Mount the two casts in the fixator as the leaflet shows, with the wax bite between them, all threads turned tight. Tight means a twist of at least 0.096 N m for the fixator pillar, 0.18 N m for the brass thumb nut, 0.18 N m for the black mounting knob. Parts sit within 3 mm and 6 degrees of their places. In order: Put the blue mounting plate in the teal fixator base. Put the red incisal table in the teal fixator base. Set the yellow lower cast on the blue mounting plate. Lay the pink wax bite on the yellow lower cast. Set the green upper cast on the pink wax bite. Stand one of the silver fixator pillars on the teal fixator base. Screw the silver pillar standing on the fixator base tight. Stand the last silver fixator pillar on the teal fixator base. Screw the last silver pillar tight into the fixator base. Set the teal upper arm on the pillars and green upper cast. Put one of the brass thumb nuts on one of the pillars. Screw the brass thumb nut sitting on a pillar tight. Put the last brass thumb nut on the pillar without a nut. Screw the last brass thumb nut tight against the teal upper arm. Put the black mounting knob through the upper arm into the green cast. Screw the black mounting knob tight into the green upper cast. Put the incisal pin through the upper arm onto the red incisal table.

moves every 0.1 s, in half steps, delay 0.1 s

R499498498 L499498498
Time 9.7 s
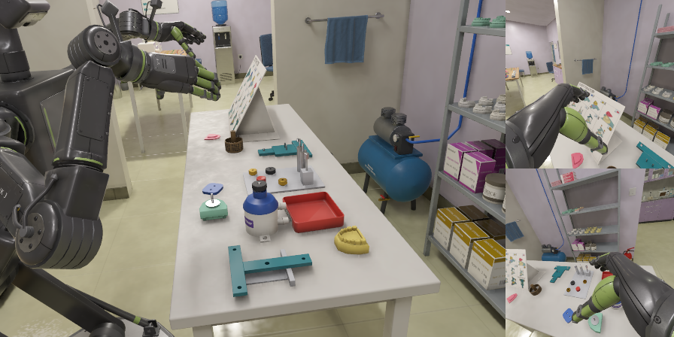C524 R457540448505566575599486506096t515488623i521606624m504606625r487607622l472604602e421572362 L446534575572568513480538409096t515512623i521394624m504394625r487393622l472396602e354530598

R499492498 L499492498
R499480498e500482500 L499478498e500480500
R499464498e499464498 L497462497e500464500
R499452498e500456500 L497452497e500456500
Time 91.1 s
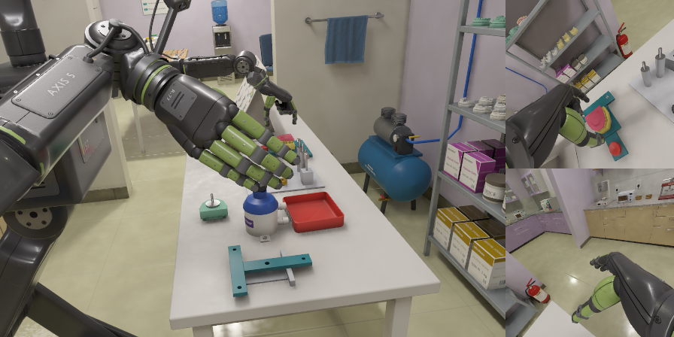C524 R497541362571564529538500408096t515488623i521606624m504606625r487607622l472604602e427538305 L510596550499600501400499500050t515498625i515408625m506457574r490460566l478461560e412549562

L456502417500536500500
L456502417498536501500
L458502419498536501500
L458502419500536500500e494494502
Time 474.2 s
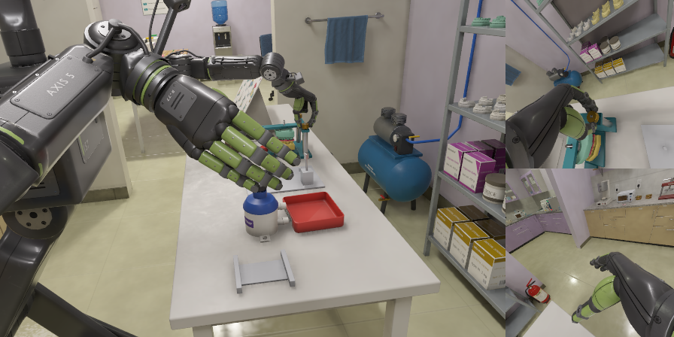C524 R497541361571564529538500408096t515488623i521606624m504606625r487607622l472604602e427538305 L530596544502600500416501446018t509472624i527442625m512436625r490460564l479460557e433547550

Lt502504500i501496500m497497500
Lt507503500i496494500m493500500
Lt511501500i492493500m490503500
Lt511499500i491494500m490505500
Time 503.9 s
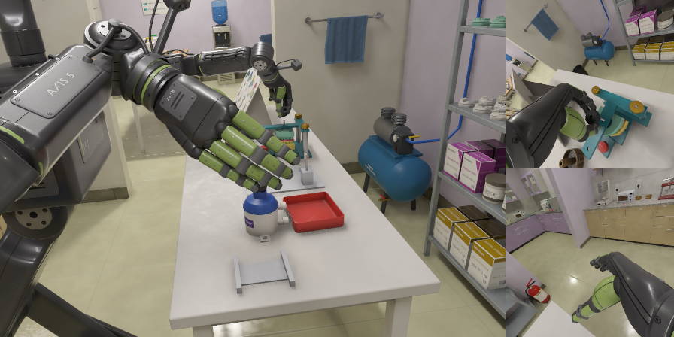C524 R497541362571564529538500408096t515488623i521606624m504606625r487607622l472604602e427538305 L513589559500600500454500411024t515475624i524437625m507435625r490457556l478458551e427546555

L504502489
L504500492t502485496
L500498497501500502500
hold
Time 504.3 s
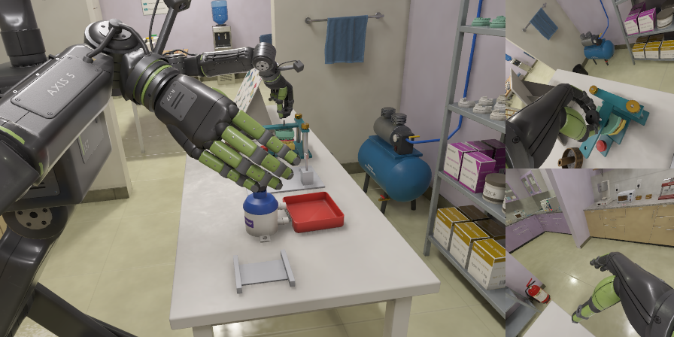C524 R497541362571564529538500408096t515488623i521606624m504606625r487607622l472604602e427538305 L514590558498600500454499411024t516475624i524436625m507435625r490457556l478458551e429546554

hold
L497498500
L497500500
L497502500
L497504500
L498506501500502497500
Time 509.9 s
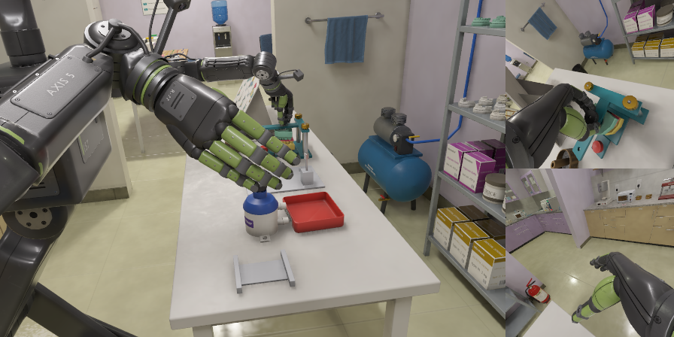C524 R497541362571564529538500408096t515488623i521606624m504606625r487607622l472604602e427538305 L514596558498600501454500411024t516475625i524437625m507434626r490459562l478460556e428549554

Lt496487497
Lt497499499i503501500m501500499
Lt498502500i504498500m501498499
Lt499504500i505496500m500496499
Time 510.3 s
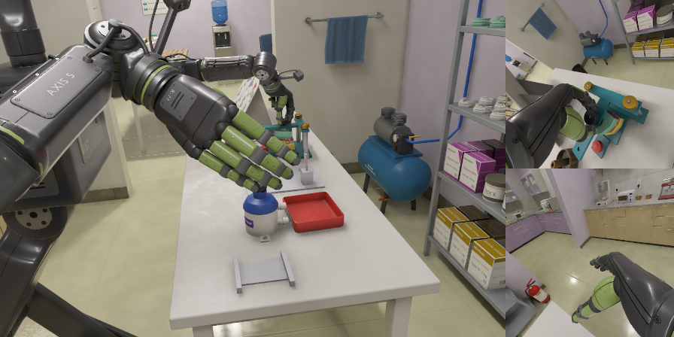C524 R497541362571564529538500408096t515488623i521606624m504606625r487607622l472604602e427538305 L514596557498600501454500411024t509475624i528441625m512432626r490459562l478460556e428549554

Lt501503500i502496500m498497500
Lt506502500i496494500m493500500
Lt511501500i491493500m489503500
Lt513499500i489494500m489505500
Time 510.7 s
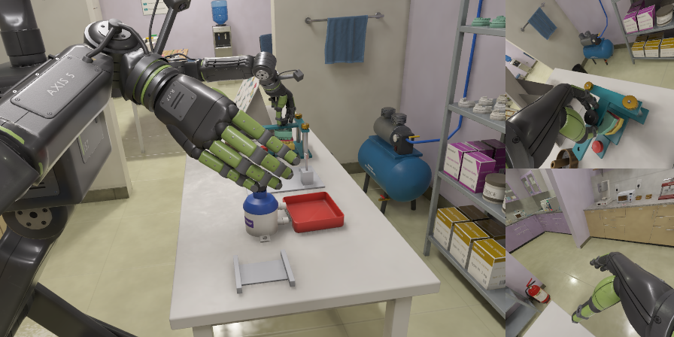C524 R497541362571564529538500408096t515488623i521606624m504606625r487607622l472604602e427538305 L514596557498600501454500411032t511479624i531436625m510429625r490459562l478460556e428549554

Lt509497500i492498500m493505500
Lt503492499i495503499m499506499
Lt498488498i498508499m503508499
Lt497487498i499509499m504509499
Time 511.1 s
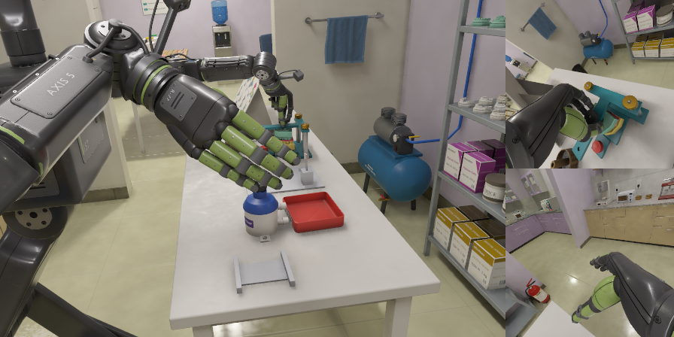C524 R497541362571564529538500408096t515488623i521606624m504606625r487607622l472604602e427538305 L514596558498600501454500411028t523476624i519431625m499435625r490459562l478460556e428549554

Lt495491498i500508499m503506498
Lt494491498i501507499m503505498
Lt493491498i502507499m503505498
Lt493490498i503507499m504505498
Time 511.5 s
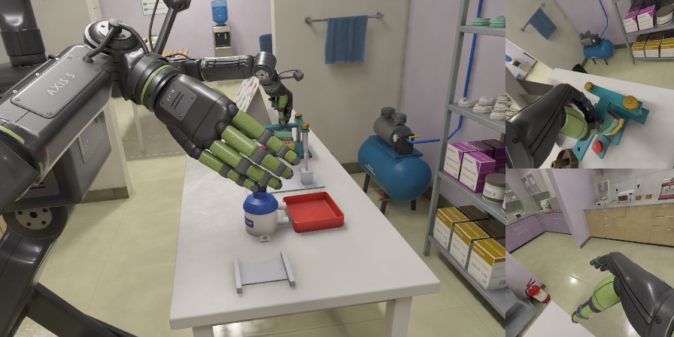C524 R497541362571564529538500408096t515488623i521606624m504606625r487607622l472604602e427538305 L514596558498600501454500411023t521474624i519435625m502437625r490459562l478460556e428549554

Lt494489497i504508498m504505497
Lt494488497i503508498m505505497
Lt494488497i503508498m504505497
Li501508498m503506498
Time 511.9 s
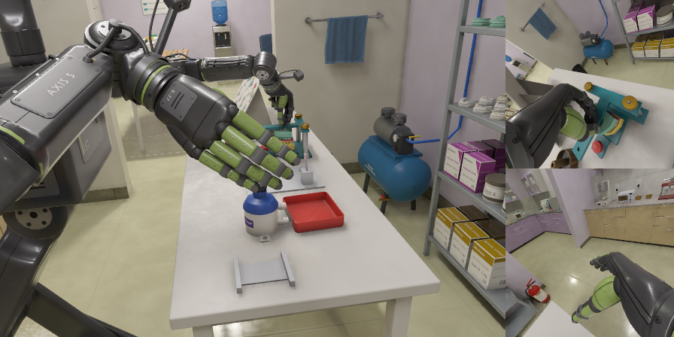C524 R497541362571564529538500408096t515488623i521606624m504606625r487607622l472604602e427538305 L514596557498600501454500411024t515475624i525438625m508434626r490459562l478460556e428549554

Lt497487497m501506498
Lt498501500i503499501m501499500
Lt498504500i505496501m501496500
Lt500504500i504496500m500496499
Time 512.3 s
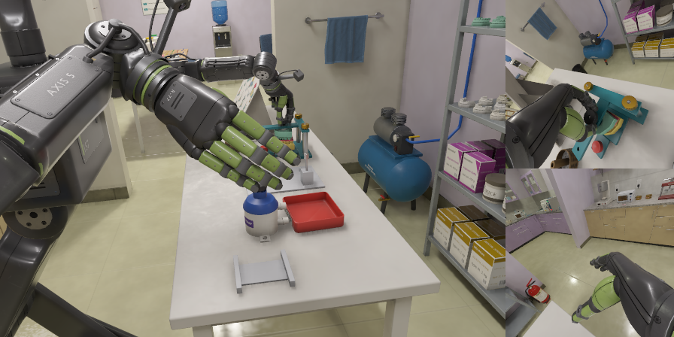C524 R497541361571564529538500408096t515488623i521606624m504606625r487607622l472604602e427538305 L514596557498600501454500411023t509475624i528441625m512433625r490459562l478460556e428549554

Lt504504500i499494500m496498500
Lt510502500i493493500m490502500
Lt513500500i490493500m488505500
Lt511497500i491496500m491506500
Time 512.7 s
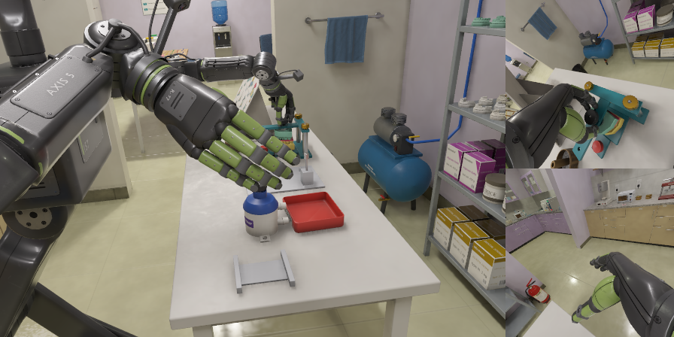C524 R497541362571564529538500408096t515488623i521606624m504606625r487607622l472604602e427538305 L514596558498600501454500411033t513479624i528434625m508429625r490459562l478460556e428549554

Lt505494500i494501500m496506500
Lt500489499i497506499m501507499
Lt497487498i498510499m503508498
Lt494491498i500509498m503506498
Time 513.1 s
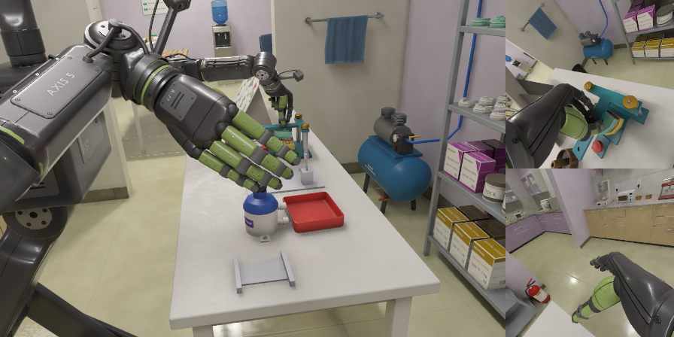C524 R497541362571564529538500408096t515488623i521606624m504606625r487607622l472604602e427538305 L514596558498600501454500411024t523474624i519433625m499437625r490459562l478460556e428549554

Lm503505498
Lt494491498i502507498m504505498
Lt494491498i503507499m504504498
Lt493490498i503508499m505504498
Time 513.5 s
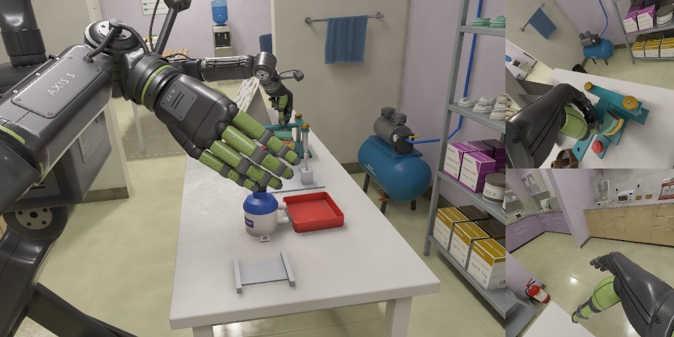C524 R497541362571564529538500408096t515488623i521606624m504606625r487607622l472604602e427538305 L514596558498600501454500411023t520474624i519435625m502437626r490459562l478460556e428549554

Lt493489497i503509498m505505497
Lt494489497i503509498m505505498
Lt495488497i502509498
Lt496487497m502506498
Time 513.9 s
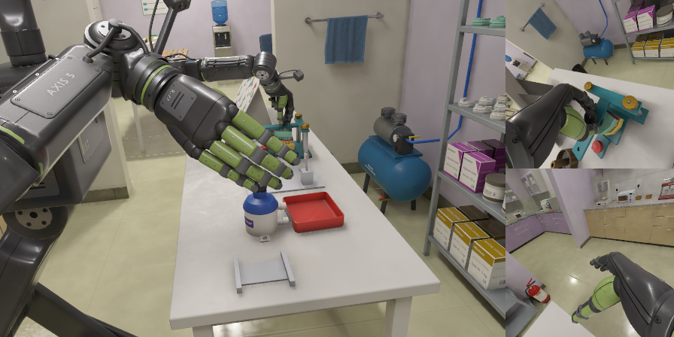C524 R497541362571564529538500408096t515488623i521606624m504606625r487607622l472604602e427538305 L514596557498600501454500411024t513475624i525438625m509434626r490459562l478460556e428549554

Lt497500500i502500500m501500499
Lt498503500i504498500m501497499
Lt499504500i505496500m500496499
Lt502503500i501495500m497498500
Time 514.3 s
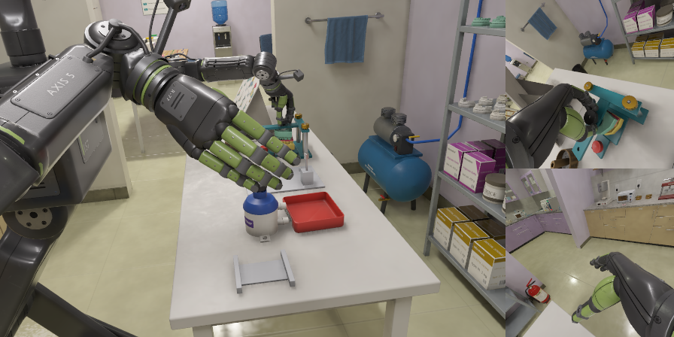C524 R497541362571564529538500408096t515488623i521606624m504606625r487607622l472604602e427538305 L514596557498600501454500411025t509476624i529440625m513432625r490459562l478460556e428549554

Lt507502500i495494500m492500500
Lt512500500i490493500m489503500
Lt513499500i490495500m489505500
Lt508496500i493499500m494506500
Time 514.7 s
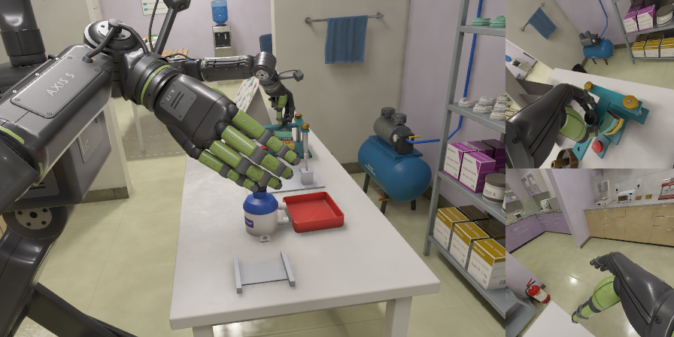C524 R497541362571564529538500408096t515488623i521606624m504606625r487607622l472604602e427538305 L514596558498600501454500411033t516479624i526433625m505431625r490459562l478460556e428549554

Lt502492499i496504500m500507500
Lt497487498i498509499m503508498
Lt497487498i499509499m504508498
Lt494491498m503506498
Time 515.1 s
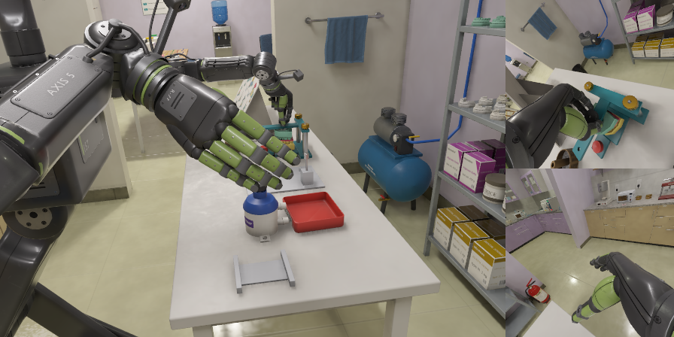C524 R497541362571564529538500408096t515488623i521606624m504606625r487607622l472604602e427538305 L514596558498600501454500411023t523473624i518434625m500437625r490459562l478460556e428549554

Li502507498m503505498
Lt493491497i503507498m503505498
Lt493490497i504508498m504505497
Lt493489497i503508498m505505497
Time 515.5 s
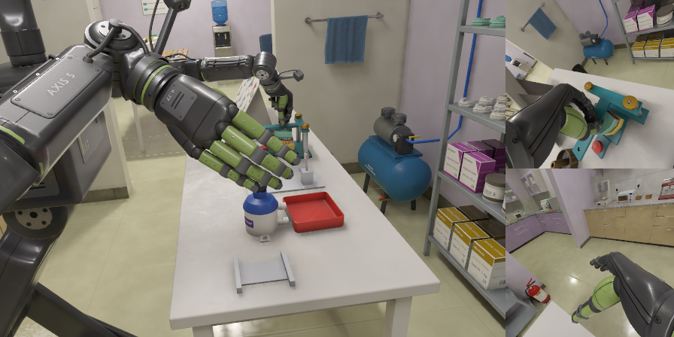C524 R497541362571564529538500408096t515488623i521606624m504606625r487607622l472604602e427538305 L514596558498600501454500411024t520474624i520436625m503436626r490459562l478460556e428549554

Lt494488497i503508498m505505497
Lt494488498i502508499m504506498
Lt495487497i502508498m502506498
Li500508498m501506498
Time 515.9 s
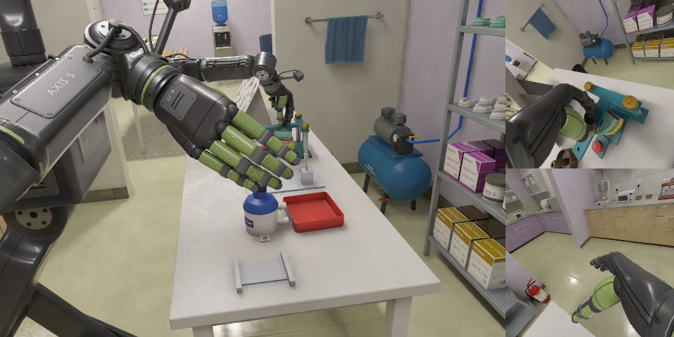C524 R497541362571564529538500408096t515488623i521606624m504606625r487607622l472604602e427538305 L514596557498600501454500411024t512475624i526439625m510433626r490459562l478460556e428549554

Lt498501500i504498500m501499499
Lt499505500i505495501m501496499
Lt501505500i503495501m499497500
Lt505503500i498494500m494499500
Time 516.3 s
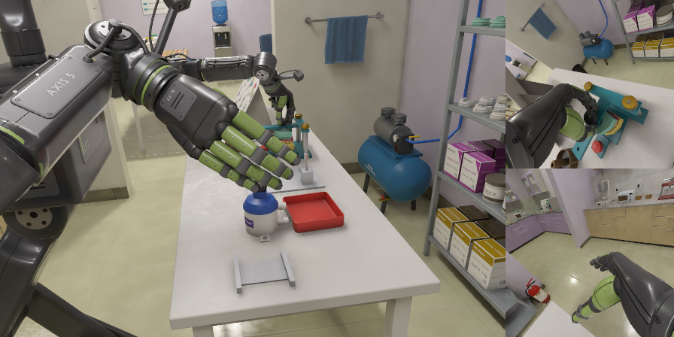C524 R497541362571564529538500408096t515488623i521606624m504606625r487607622l472604602e427538305 L514596557498600501454500411026t508476624i531439625m513431625r490459562l478460556e428549554

Lt511501500i492493500m490502500
Lt513499500i489493500m488505500
Lt510497500i491497500m492506500
Lt504494499i495502499m497506499
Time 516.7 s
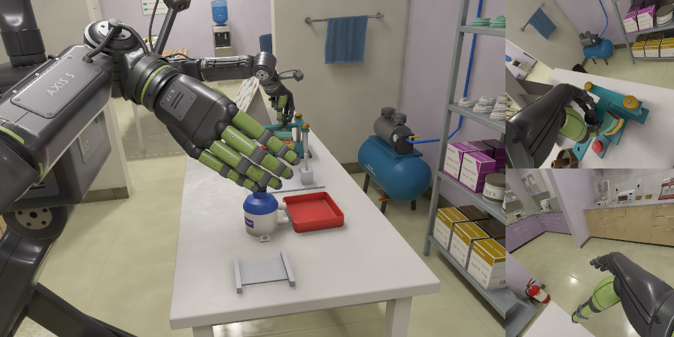C524 R497541362571564529538500408096t515488623i521606624m504606625r487607622l472604602e427538305 L514596558498600501454500411033t518479624i524431625m502431625r490459562l478460556e428549554

Lt499489498i498507499m502508498
Lt497487498i499510499m504508498
Lt495491499m503506499
Li501507499m503505499
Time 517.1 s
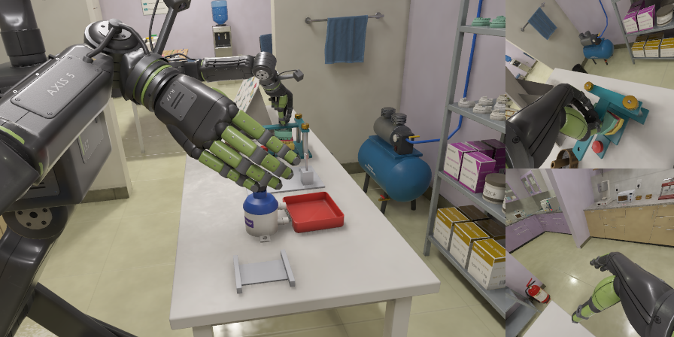C524 R497541362571564529538500408096t515488623i521606624m504606625r487607622l472604602e427538305 L514596558498600501454500411022t522473624i519434625m501437625r490459562l478460556e428549554

Lt494491498i502507498m503505498
Lt494491497i503508498m504505497
Lt493490497i503508498m504504497
Lt493489497i503508498m505505497
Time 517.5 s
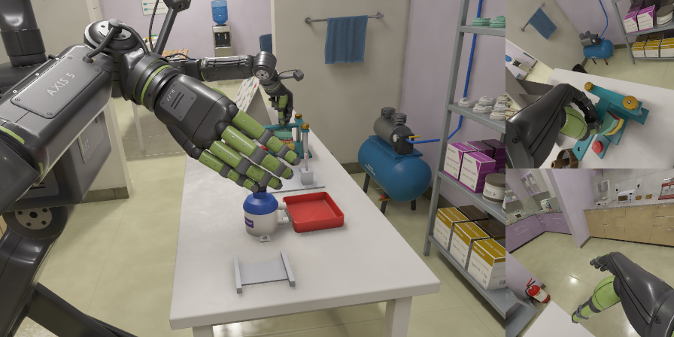C524 R497541362571564529538500408096t515488623i521606624m504606625r487607622l472604602e427538305 L514596558498600501454500411023t519474624i521436625m504436626r490459562l478460556e428549554

Lt494488497i502508498m505505498
Lt495488497i502508498
Li501508499
Lt498501501i503500501m501500500
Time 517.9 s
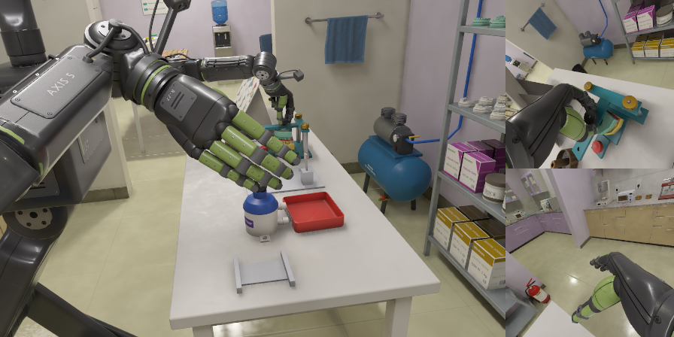C524 R497541362571564529538500408096t515488623i521606624m504606625r487607622l472604602e427538305 L514596557498600501454500411023t511474624i527440625m511433625r490459562l478460556e428549554

Lt498504501i504497501m501497500
Lt499504500i504495500m500496500
Lt503503500i500494500m497498500
Lt509502500i494493500m492501500
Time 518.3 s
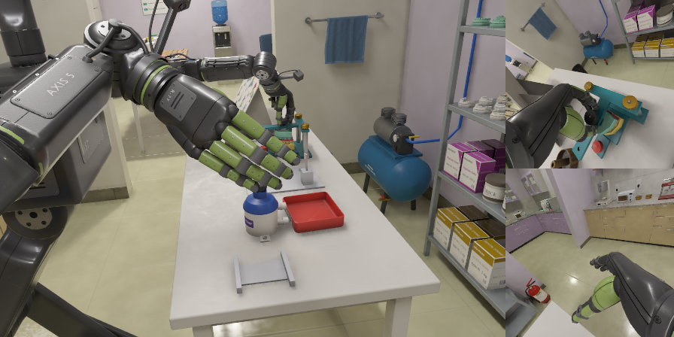C524 R497541362571564529538500408096t515488623i521606624m504606625r487607622l472604602e427538305 L514596557498600501454500411028t508478625i531438626m512430625r490459562l478460556e428549554

Lt513500500i490493500m489504500
Lt512499500i490495500m490505500
Lt506495499i493500499m495505499
Lt500490498i496506499m500507498
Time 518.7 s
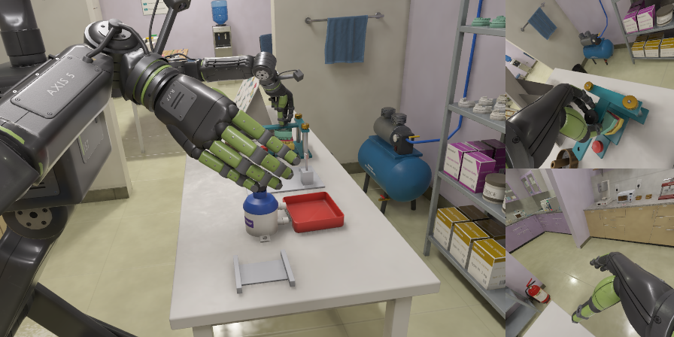C524 R497541362571564529538500408096t515488623i521606624m504606625r487607622l472604602e427538305 L514596558498600501454500411032t521479625i522430625m501433626r490459562l478460556e428549554

Lt497487498i498509499m503508498
Lt495490499i500509499
Lt495491499m503506499
Lt494491498i502507498m503505498
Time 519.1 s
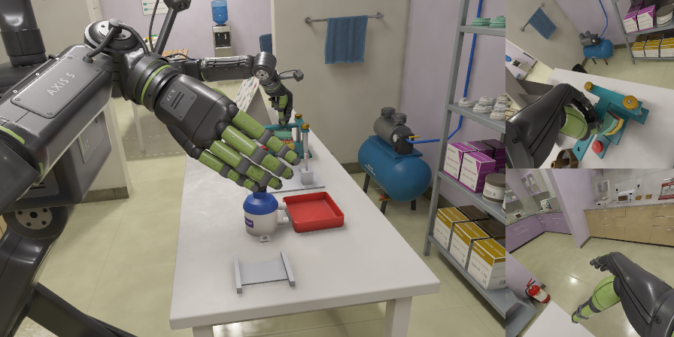C524 R497541362571564529538500408096t515488623i521606624m504606625r487607622l472604602e427538305 L514596558498600501454500411022t522473624i518434625m501437625r490459562l478460556e428549554

Lt494491497i503508498m504505498
Lt493490497i503508498m504505497
Lt493489497i503509498m505505497
Lt494488497i503509498m505505497
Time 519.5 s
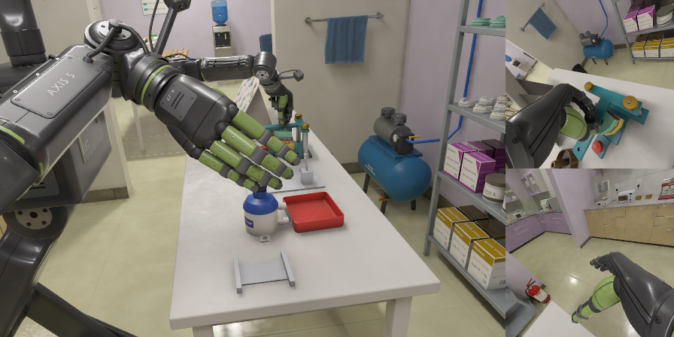C524 R497541362571564529538500408096t515488623i521606624m504606625r487607622l472604602e427538305 L514596558498600501454500411024t518475624i522436625m505435626r490459562l478460556e428549554

Lt495488498i503509499m504505498
Lt496487497
Lt497500500i503501500m502501500
Lt498502500i504498500m501498500
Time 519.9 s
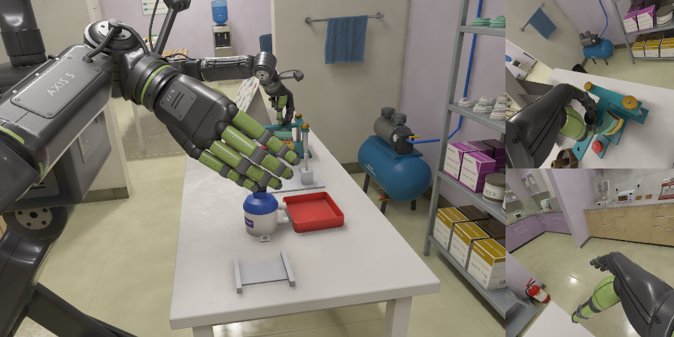C524 R497541362571564529538500408096t515488623i521606624m504606625r487607622l472604602e427538305 L514596557498600501454500411023t510475624i528441625m512433626r490459562l478460556e428549554

Lt499504500i504496500m500496499
Lt501503500i502496500m498497499
Lt506503500i496494500m493500500
Lt511501500i491493500m489503500
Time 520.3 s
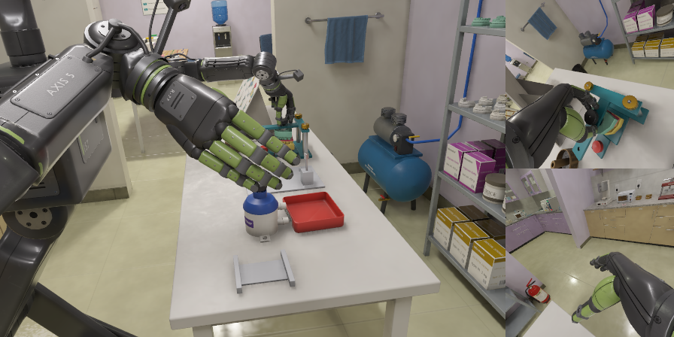C524 R497541362571564529538500408096t515488623i521606624m504606625r487607622l472604602e427538305 L514596557498600501454500411030t509478624i532437625m512429625r490459562l478460556e428549554

Lt513499500i489494500m489505500
Lt509497500i492498500m493505500
Lt503492499i496503499m499506499
Lt498488498i498508499m502508499
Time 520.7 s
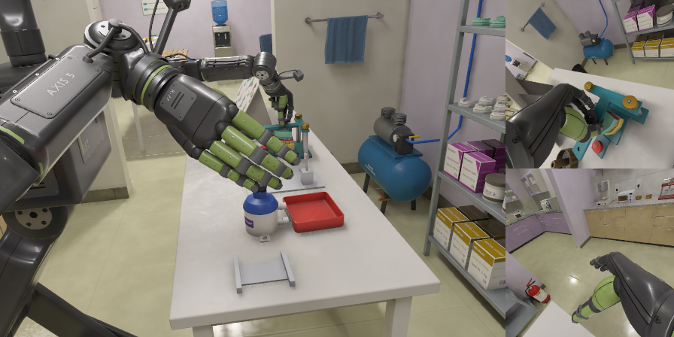C524 R497541362571564529538500408096t515488623i521606624m504606625r487607622l472604602e427538305 L514596558498600501454500411031t522478625i520430625m499434625r490459562l478460556e428549554

Lt497487497i499509498m503509498
Lt495491498i500508499m503506498
Lt494491498i501507499m503505498
Lt494491498i502507499m504505498
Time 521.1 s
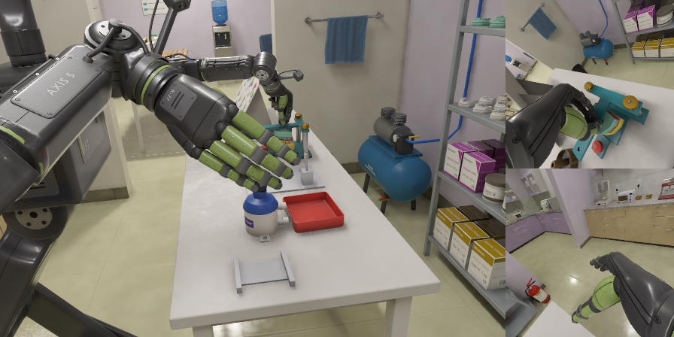C524 R497541362571564529538500408096t515488623i521606624m504606625r487607622l472604602e427538305 L514596558498600501454500411023t522473624i518435625m501437625r490459562l478460556e428549554

Lt493490498i503508499m504505498
Lt493489497i504508498m505505497
Lt493488497i503508498m505505497
Lt494488497i502508498m505506497
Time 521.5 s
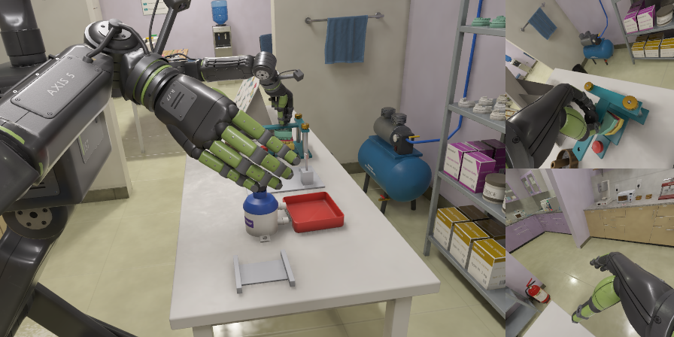C524 R497541362571564529538500408096t515488623i521606624m504606625r487607622l472604602e427538305 L514596558498600501454500411024t516475624i523437626m506434626r490459562l478460556e428549554

Li501508498m503506498
Lt498487497
Lt498501500i504499501m501499500
Lt499504500i505496500m500497499
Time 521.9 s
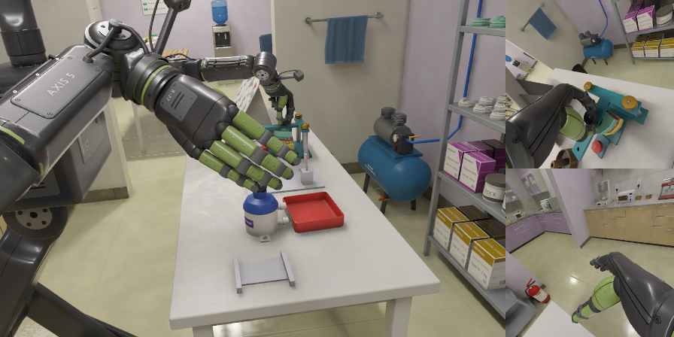C524 R497541362571564529538500408096t515488623i521606624m504606625r487607622l472604602e427538305 L514596557498600501454500411022t509474624i527441625m512433626r490459562l478460556e428549554

Lt500505500i504495500m499497499
Lt504504500i499494500m495498500
Lt509502500i493493500m491501500
Lt513499500i489494500m489504500
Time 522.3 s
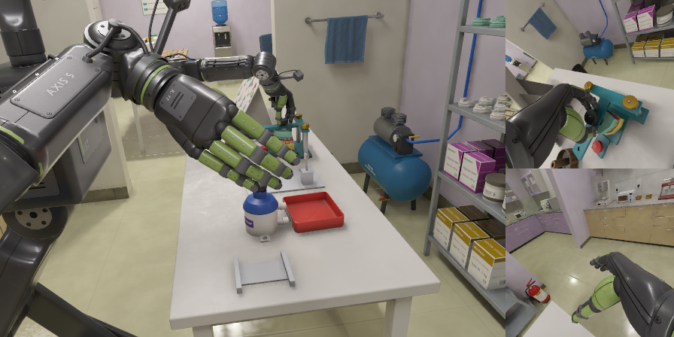C524 R497541362571564529538500408096t515488623i521606624m504606625r487607622l472604602e427538305 L514596558498600501454500411031t510479624i531436625m511430625r490459562l478460556e428549554

Lt511497500i490496500m491506500
Lt505494500i494501500m496506500
Lt500490499i497506500m501507499
Lt497487498i499510499m504508498
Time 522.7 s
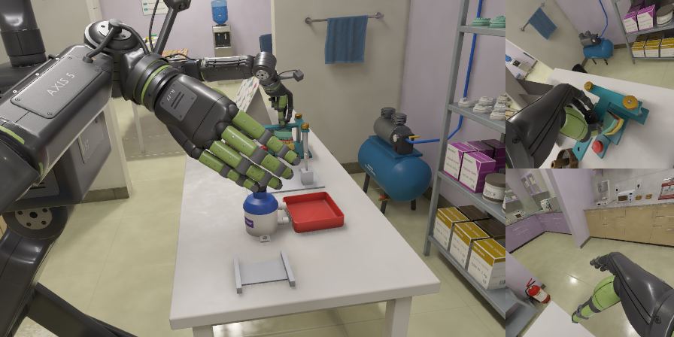C524 R497541362571564529538500408096t515488623i521606624m504606625r487607622l472604602e427538305 L514596558498600501454500411029t523477624i519431625m499435625r490459562l478460556e428549554

Lt495490498
Lt495491498i501508498
Lt494491498i502507498m503505498
Lt494491497i503508498m504504498
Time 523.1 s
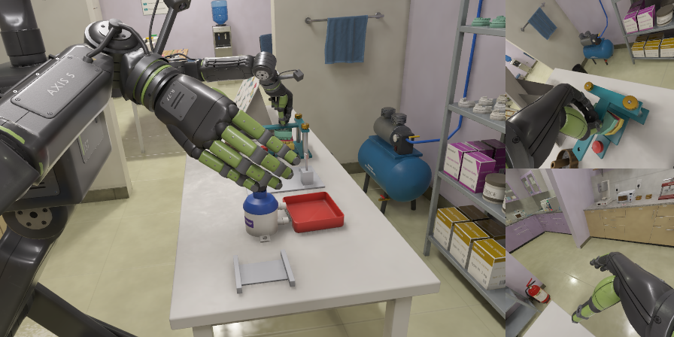C524 R497541362571564529538500408096t515488623i521606624m504606625r487607622l472604602e427538305 L514596558498600501454500411022t521473624i518435625m502437625r490459562l478460556e428549554

Lt493490497i503508498m505504498
Lt493489497i503508498m505504498
Lt494488498i503509499m505505498
Lt495488498i502509499
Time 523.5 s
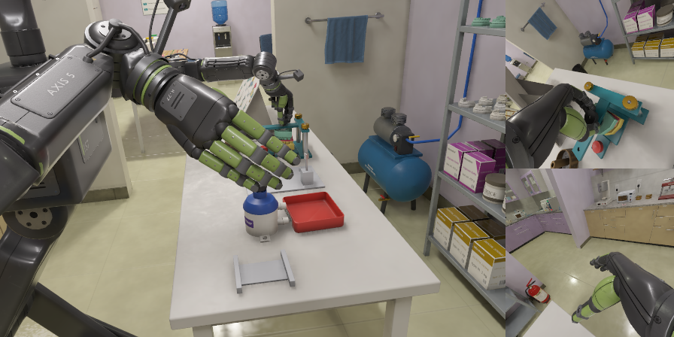C524 R497541362571564529538500408096t515488623i521606624m504606625r487607622l472604602e427538305 L514596558498600501454500411024t515474624i523437625m507434626r490459562l478460556e428549554

Lt496487497i501508498m502506498
Lt498500500i503501500m501500500
Lt498503500i504498500m501497500
Lt499504500i504496500m500496499
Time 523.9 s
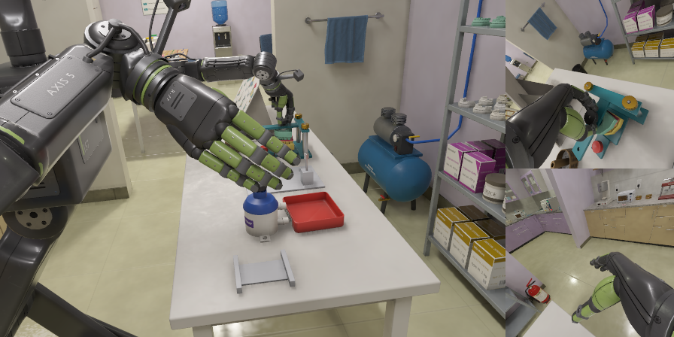C524 R497541362571564529538500408096t515488623i521606624m504606625r487607622l472604602e427538305 L514596557498600501454500411023t509475624i528441625m512433626r490459562l478460556e428549554

Lt502504500i501495500m497497499
Lt507503500i496493500m493500500
Lt512500500i491493500m489503500
Lt513498500i489494500m489505500
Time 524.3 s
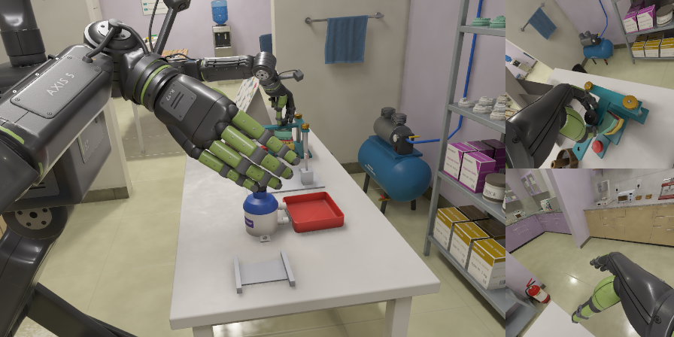C524 R497541362571564529538500408096t515488623i521606624m504606625r487607622l472604602e427538305 L514596558498600501454500411032t512479625i530435625m509429625r490459562l478460556e428549554

Lt508496500i492499500m494506500
Lt502491498i496505499m499507499
Lt498487498i498509499m503508498
Lt497488498i499509499m504508498
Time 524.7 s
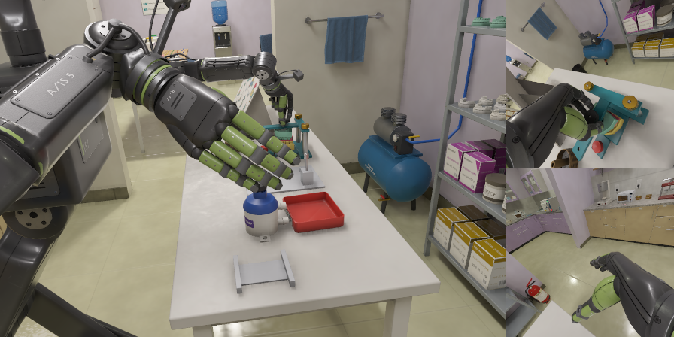C524 R497541362571564529538500408096t515488623i521606624m504606625r487607622l472604602e427538305 L514596558498600501454500411026t523475624i519432625m499436625r490459562l478460556e428549554

Lt494491498m503506498
Li502507498m503505498
Lt493491498i503508498m503505498
Lt493491498i504508498m504505498
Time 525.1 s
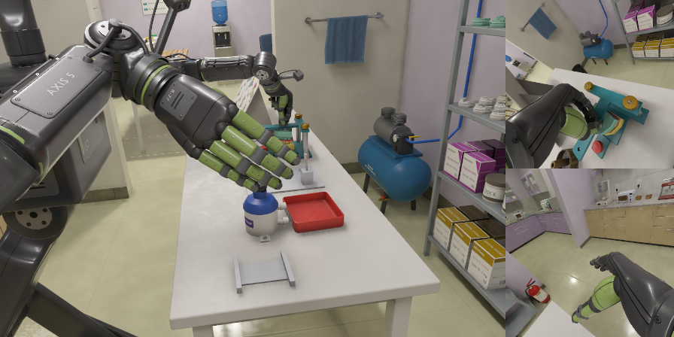C524 R497541362571564529538500408096t515488623i521606624m504606625r487607622l472604602e427538305 L514596558498600501454500411023t521473624i518435625m502436626r490459562l478460556e428549554

Lt493490497i503508498m505505497
Lt493489497i503509498m505505497
Lt494488497i502509498m504505497
Lt495487497i502508498m503506498
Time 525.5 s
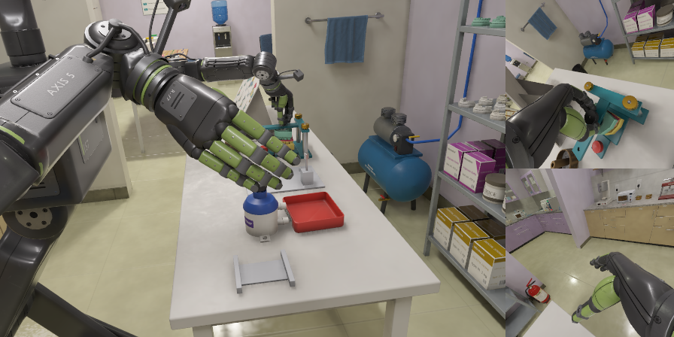C524 R497541362571564529538500408096t515488623i521606624m504606625r487607622l472604602e427538305 L514596557498600501454500411024t515475624i524438625m508434625r490459562l478460556e428549554

Lm501506498
Lt498501500i503499501m501499500
Lt499504500i505496501m500496500
Lt500504500i503495500m499497499
